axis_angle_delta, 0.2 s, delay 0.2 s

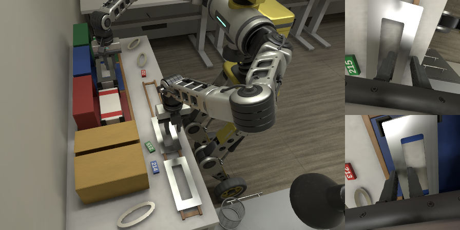R 518 -182 68, 0 0 -100, 100 -1 0, 19. L 347 200 23, -1 0 -100, -100 2 1, 32. Base. Camera 505 737 711, -19 -65 -74, -96 28 0

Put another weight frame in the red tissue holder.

right position: 0.0 0.0 0.1; gripper: 0.0
left position: 0.0 0.0 0.0; rotation: -0.97 0.26 -0.02 0.5; gripper: 0.0
base: 0.0 0.0 0.0
